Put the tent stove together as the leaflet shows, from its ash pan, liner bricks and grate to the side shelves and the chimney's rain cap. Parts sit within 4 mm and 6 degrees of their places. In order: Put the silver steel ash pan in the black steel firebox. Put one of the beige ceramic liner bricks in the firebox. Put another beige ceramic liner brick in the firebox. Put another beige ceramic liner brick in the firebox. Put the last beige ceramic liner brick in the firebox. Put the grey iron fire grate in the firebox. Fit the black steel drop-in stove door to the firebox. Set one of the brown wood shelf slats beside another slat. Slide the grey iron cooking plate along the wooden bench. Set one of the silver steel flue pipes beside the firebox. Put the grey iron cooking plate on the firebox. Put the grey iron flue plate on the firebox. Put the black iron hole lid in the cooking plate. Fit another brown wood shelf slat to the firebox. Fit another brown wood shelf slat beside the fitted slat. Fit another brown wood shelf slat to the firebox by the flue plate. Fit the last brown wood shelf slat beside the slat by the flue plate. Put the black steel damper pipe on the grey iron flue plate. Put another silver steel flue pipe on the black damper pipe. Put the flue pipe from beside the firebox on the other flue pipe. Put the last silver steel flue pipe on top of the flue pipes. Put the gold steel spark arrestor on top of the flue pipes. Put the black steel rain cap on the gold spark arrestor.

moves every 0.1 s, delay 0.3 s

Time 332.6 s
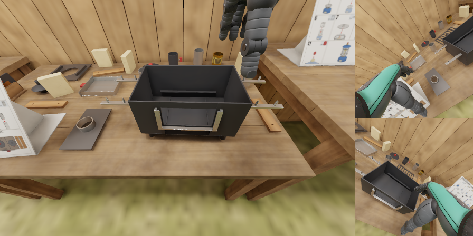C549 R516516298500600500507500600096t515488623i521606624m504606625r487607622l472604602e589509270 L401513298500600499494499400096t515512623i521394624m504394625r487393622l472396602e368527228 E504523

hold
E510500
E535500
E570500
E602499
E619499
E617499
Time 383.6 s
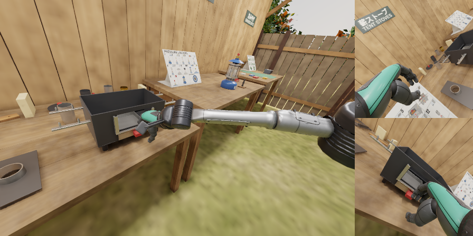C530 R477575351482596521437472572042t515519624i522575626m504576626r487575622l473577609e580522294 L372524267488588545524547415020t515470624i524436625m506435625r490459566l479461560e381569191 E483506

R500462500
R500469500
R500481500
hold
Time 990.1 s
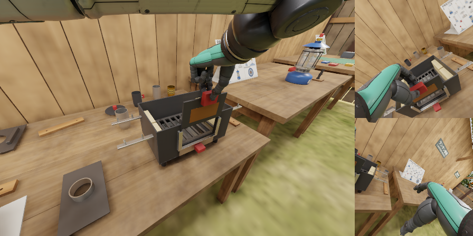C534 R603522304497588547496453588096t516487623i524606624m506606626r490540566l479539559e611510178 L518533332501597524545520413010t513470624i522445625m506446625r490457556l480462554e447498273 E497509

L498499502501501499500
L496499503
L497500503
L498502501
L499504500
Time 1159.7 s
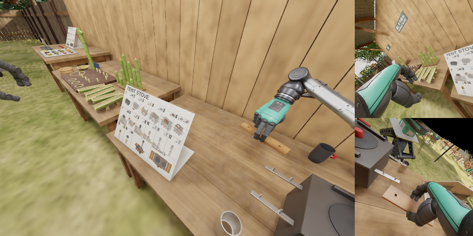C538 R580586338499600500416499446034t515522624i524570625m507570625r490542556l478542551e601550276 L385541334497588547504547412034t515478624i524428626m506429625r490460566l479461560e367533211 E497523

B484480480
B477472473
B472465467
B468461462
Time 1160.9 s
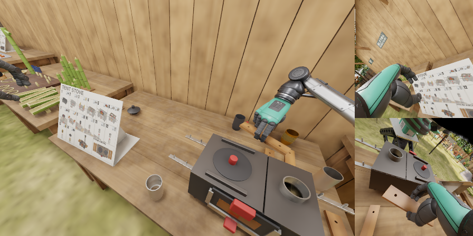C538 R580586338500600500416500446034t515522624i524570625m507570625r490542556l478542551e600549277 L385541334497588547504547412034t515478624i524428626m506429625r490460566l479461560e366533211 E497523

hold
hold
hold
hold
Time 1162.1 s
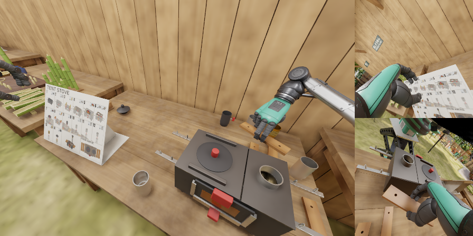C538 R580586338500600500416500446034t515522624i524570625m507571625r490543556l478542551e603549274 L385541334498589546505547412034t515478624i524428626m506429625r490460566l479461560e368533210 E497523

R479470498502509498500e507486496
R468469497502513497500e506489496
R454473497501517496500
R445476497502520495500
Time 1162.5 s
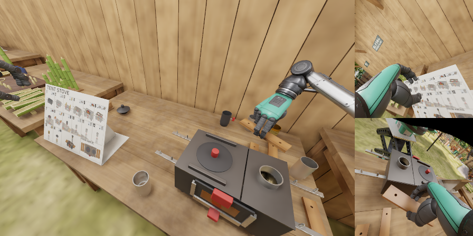C538 R577580338501600501413502450034t515522624i524570625m507571625r490543556l478542551e604547273 L385541334498589546504547412034t515478624i524428626m506429625r490460566l479461560e368533210 E497523

R440482496502521495500
R439484496502522495500
R438486496501522495500e488494513
R437487497501522495500
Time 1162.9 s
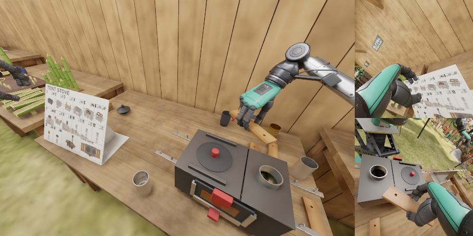C538 R558569337509600502404509473034t515522624i524570625m507571625r490543556l478542551e605544273 L385541334498589546504546412034t515478624i524428626m506429625r490460566l479461560e368533210 E497523

R437487497500522494500
R437488497500522494500
R438494497500522495500
R440503497500522495500
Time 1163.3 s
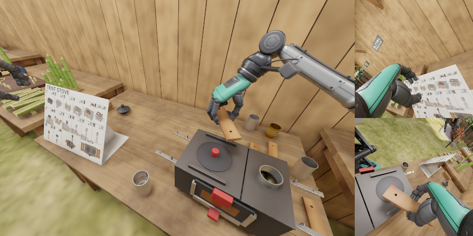C538 R533563335516599498401516503034t515522624i524570625m507571625r490543556l478542551e600542278 L385541334497589546504547412034t515478624i524428626m506429625r490460566l479461560e368532210 E497523

R448520497499519495500
R458535498499516496500
R474544499499513498500
R487545499500510498500
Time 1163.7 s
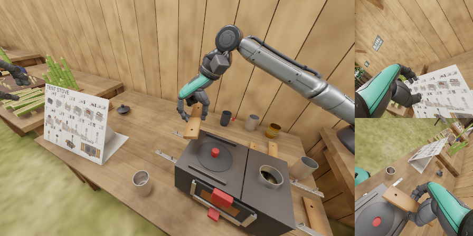C538 R508562334523597491409524532034t515522624i524570625m507571625r490543556l478542551e587539288 L385541334497588546505547412034t515478624i524428626m506429625r490460566l479461560e368533210 E497523

R496540500500507499500
R499532500500505499500
R500519500
hold
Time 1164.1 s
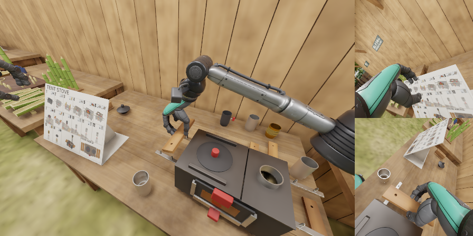C538 R499580333525596485416529547034t515522624i524570625m507571625r490543556l478542551e579544291 L385541334498589546504547412034t515478624i524428626m506429625r490460566l479461560e368532210 E497523

hold
hold
R501500500
hold
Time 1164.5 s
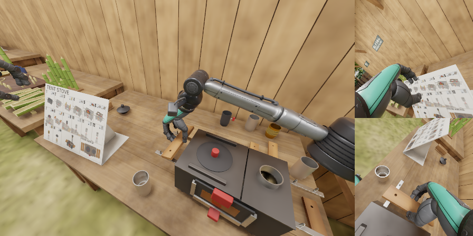C538 R498586333525596484418529549034t515522624i524570625m507571625r490543556l478542551e579548290 L385541334498588547504547412034t515478624i524428626m506429625r490460566l479461560e368533210 E497523

R501500499
R501500499
hold
hold
hold
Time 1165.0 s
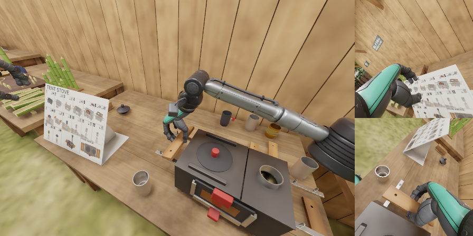C538 R499587333525596484418529549034t515522624i524570625m507571625r490543556l478542551e579548290 L385541334498589546505547412034t515478624i524428626m506429625r490460566l479461560e368532210 E497523

R500500499
R500502498499500500500
R500504497
R500505497499500501500
R500505498499500501500
R500505499e501499499
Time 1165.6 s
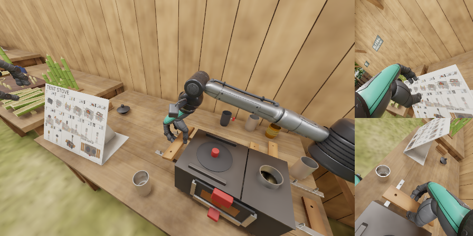C538 R499587333525596483418530549034t515522624i524570625m507571625r490543556l478542551e580548290 L385541334498588547505547412034t515478624i524428626m506429625r490460566l479461560e368532210 E497523

R501504499
R502502499
R502502499
R501501501
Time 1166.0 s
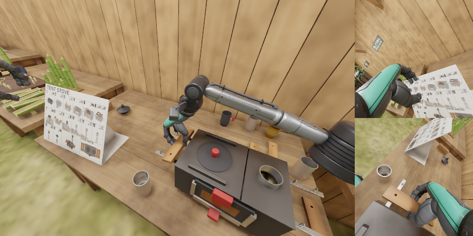C538 R499590332524596482418529549034t515522624i524570625m507571625r490543556l478542551e580549290 L385541334498588547504547412034t515478624i524428626m506429625r490460566l479461560e368533210 E497523

R501501502
R500501502
R498500501
R498500500
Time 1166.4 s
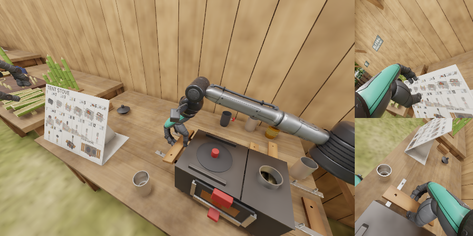C538 R499591332524596482418529549034t515522624i524571625m507571625r490543556l478542551e581549289 L385542334498589546505547412034t515478624i524428626m506429625r490460566l479461560e368533210 E497523

R498500499
R499500498
R500501497
hold
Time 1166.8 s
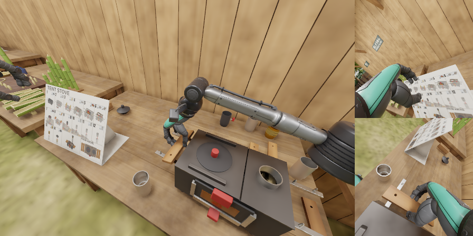C538 R499591333524595482418530549034t515522624i524570625m507571625r490543556l478542551e580549290 L385541334498588547504547412034t515478624i524428626m506429625r490460566l479461560e368533210 E497523

R502500498
R502500499
R501501500
R500502501
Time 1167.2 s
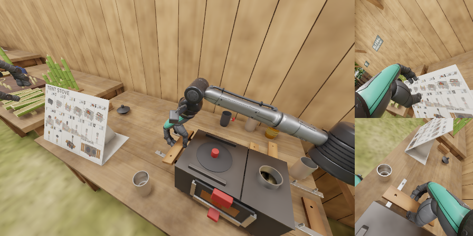C538 R499591332524596482418529549034t515522624i524571625m507571625r490543556l478542551e580549289 L385541334498589546504547412034t515478624i524428626m506429625r490460566l479461560e368533210 E497523

hold
hold
hold
hold
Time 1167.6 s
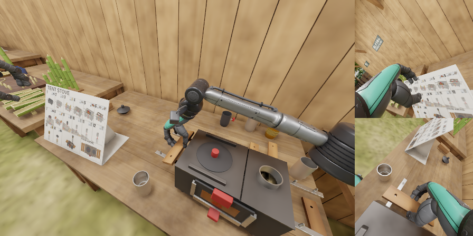C538 R499592332524596482418529549034t515522624i524571625m507571625r490543556l478542551e581550289 L385541334498588547505547412034t515478624i524428626m506429625r490460566l479461560e368533210 E497523

Rt504537486i497480494m499482493
Rt502518496i499490498m499491498
Rt500499500i501500500m500499500
Ri500501500m500501500
Rt500499500i500502500m500502500
Rt500499500i500502500m500502500
R500500500t500498500i500503500m500503500
Rt500494500i500505500m500505500r500500503l500500502
Ri499503500m500503500r500498506l501498505
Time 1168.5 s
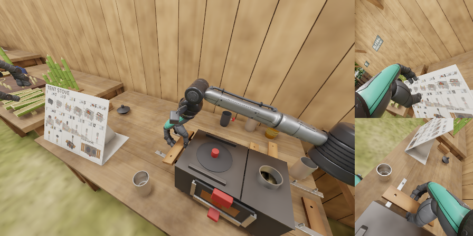C538 R499592332524596482418529549039t515519624i524573626m507573625r490543556l478542551e580550289 L385541334498588546504547412034t515478624i524428626m506429625r490460566l479461560e368533210 E497523

Rr500499504l501496505
Rr500497504l501498505
Rt500495500r500498504l500500503
Rl500500503
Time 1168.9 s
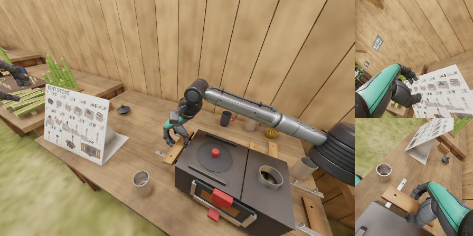C538 R499592332524595482418530549044t515518624i524577626m507577626r490542560l478541554e580550289 L385542334498589546505547412034t515478624i524428626m506429625r490460566l479461560e368533210 E497523

hold
Rt499494501r500501501
Rr500501501
R501498499
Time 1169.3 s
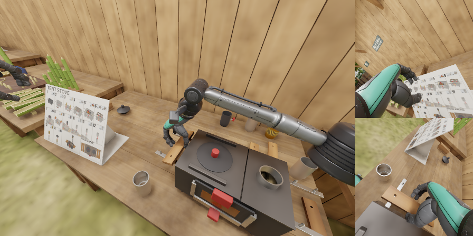C538 R499592332524595482418530549045t515518624i524577626m507577626r490539565l478539559e580550289 L385542334498589546505547412034t515478624i524428626m506429625r490460566l479461560e368533210 E497523

R501495499
R500490500
R499484501
R497477501t500494500
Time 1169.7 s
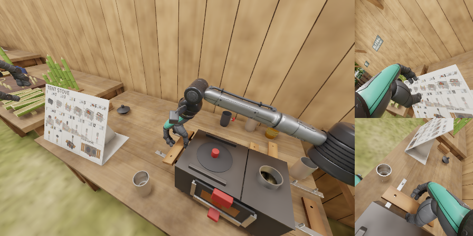C538 R499592332524595482418530549045t515517625i524577626m507577626r490540566l478539559e580550289 L385542334498589546505547412034t515478624i524428626m506429625r490460566l479461560e368533210 E497523

R496470502
R501466504t500500499
R509464505501500501500t500504500
R523470511
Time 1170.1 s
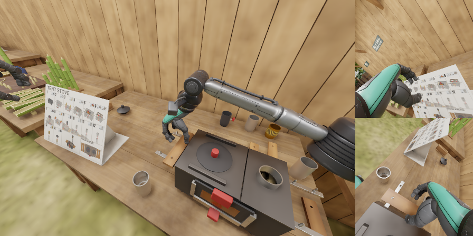C538 R498585333524596482418529549050t515512625i524577626m507577626r490540566l478539559e579548290 L385541334498588547504547412034t515478624i524428626m506429625r490460566l479461560e368533210 E497523

R539481518501500502500t500503500e522491491
R550495525502500503500
R555506527502500504500
R556514526502500504500
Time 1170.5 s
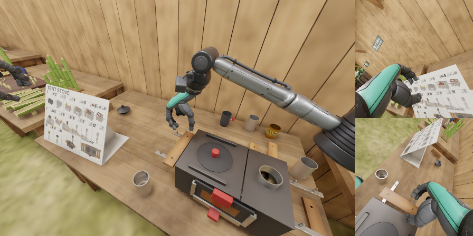C538 R504572336523596484417528549047t515515625i524577626m507577626r490540566l478539559e580542291 L385542334498588547505547412034t515478624i524428626m506429625r490460566l479461560e368533211 E497523

R556516526503500503500
R556517524503500503500
R557517522502500503500e520504484
R559518516502500503500
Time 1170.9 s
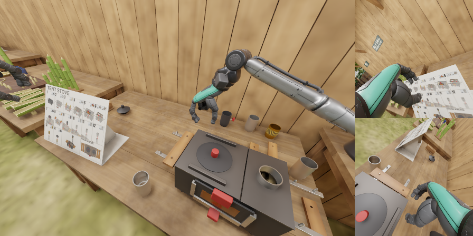C538 R526575347517598487416522550046t515516624i524577626m507577626r490540566l478539559e591544285 L385542334498589546504547412034t515478624i524428626m506429625r490460566l479461560e368533210 E497523

R560517511503500503500
R561518504503500504500
R561518498502500504500
R561518492502500503500
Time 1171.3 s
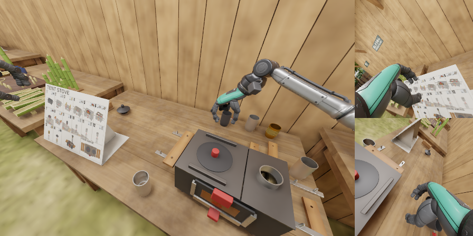C538 R550582355513599490415516551046t515516624i524577626m507577626r490540566l478539559e600546278 L385541334498589546505547412034t515478624i524428626m506429625r490460566l479461560e368532210 E497523

R560517487502500503500
R560517484503500503500e521498471
R559518483503500504500e518496473
R557521483502500504500
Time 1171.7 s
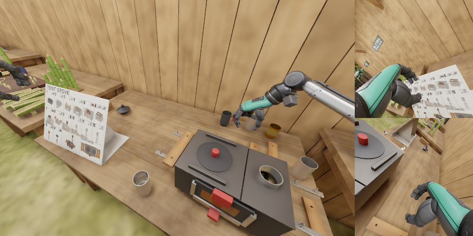C538 R574589354508599494415510551046t515516624i524577626m507577626r490540566l478539559e608548268 L385541334498588547504547412034t515478624i524428626m506429625r490460566l479461560e368533210 E497523

R555525483502500503500
R547529486502500503500
R538532489
R525533493501500501500
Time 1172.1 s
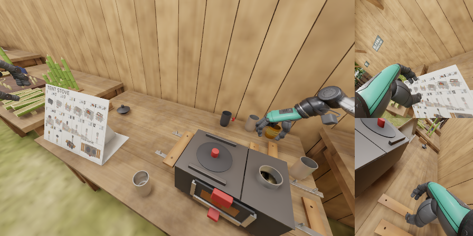C538 R598597347503600498414504551046t515516624i524577626m507577626r490540566l478539559e616548257 L385541334498588547504547412034t515478624i524428626m506429625r490460566l479461560e368533211 E497523

R514532495501500501500
R505523498
R502511499
hold
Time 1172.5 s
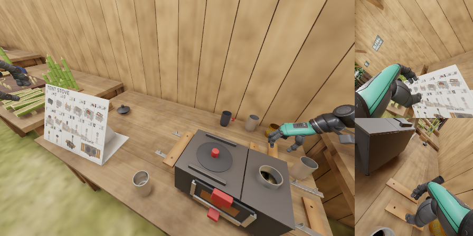C538 R612610343500600500414500551046t515516624i524577626m507577626r490540566l478539559e617551254 L385541334498588546504547412034t515478624i524428626m506429625r490460566l479461560e368533210 E497523

hold
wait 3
R499499500
hold
R499499500
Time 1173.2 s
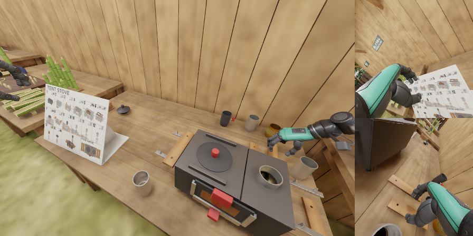C538 R613615343500600500414500551046t515516624i524577626m507577626r490540566l478539559e616553254 L385541334498588547504547412034t515478624i524428626m506429625r490460566l479461560e368533210 E497523

hold
hold
R501511498t500497500i500503500m500503500
R501523497499499500500t500496500i500504500m500504500
R500531497
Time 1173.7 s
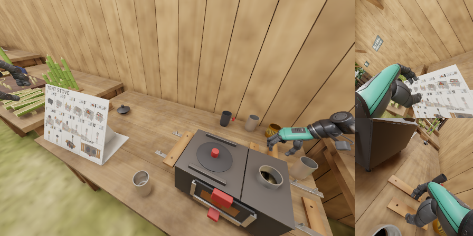C538 R613614343500600500414500551046t515516624i524577626m507577626r490540566l478539559e616553254 L385541334498588547504547412034t515478624i524428626m506429625r490460566l479461560e368533210 E497523

R500530499
R500524499
R500517499
R500508500
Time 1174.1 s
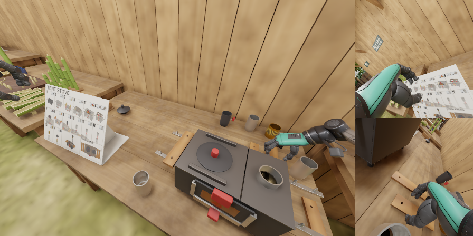C538 R613624342500600499414500551053t515513624i524581626m507581626r490540566l478539559e614556255 L385541334498589546504547412034t515478624i524428626m506429625r490460566l479461560e368533210 E497523

R500503500
hold
hold
Rt500504500i500497500m499497500
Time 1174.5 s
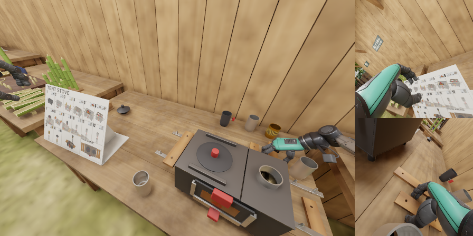C538 R613630342500600500414500551054t515512624i524581626m507581625r490540566l478539559e613559257 L385541334498588547505547412034t515478624i524428626m506429625r490460566l479461560e368533211 E497523

Rt500506500i500495500m500495500
Ri500495500
Rt500505500i500494500m500495500
Rt500504500i500494500m500495500
Rt500504500i500494500m500495500
